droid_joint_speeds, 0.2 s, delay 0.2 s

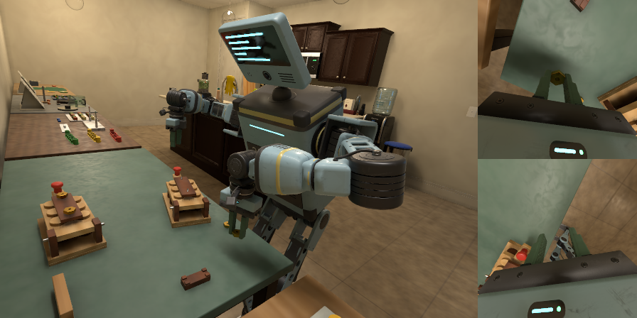R joints 126 106 -90 135 -84 101 -96, 271 -458 172, 0 0 -100, -82 -58 0, 45. L joints 119 42 -104 125 -93 79 100, 390 156 81, 0 0 -100, 30 -95 0, 25. Torso joints 436. Base. Camera 831 620 512, -64 -71 -31, -76 64 10

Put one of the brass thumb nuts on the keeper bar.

[0.00, 0.00, 0.01, 0.00, 0.00, 0.00, 0.00, 0.59, 0.07, -0.68, 0.17, -0.39, 0.22, 0.10, 0.73, 1.00, -0.001, 0.000, 0.000, 0.00]
